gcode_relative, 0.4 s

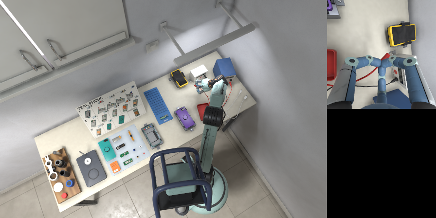R 450 -408 109, 52 19 -83, 62 -75 22, 1, tips 0 -9 132, 6 3 131, -8 6 133. Base. Camera -10 294 1596, 29 -24 -92, -61 -79 1

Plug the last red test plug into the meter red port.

G91 G1 X-4.1 Y-66.0 Z-36.2 A8.2 B-3.3 C-18.0 S0.0
M100 (thumb) 0.0 1.3 -0.9
M100 (index) -1.0 0.1 -0.9
M100 (middle) 1.0 -0.8 -0.9
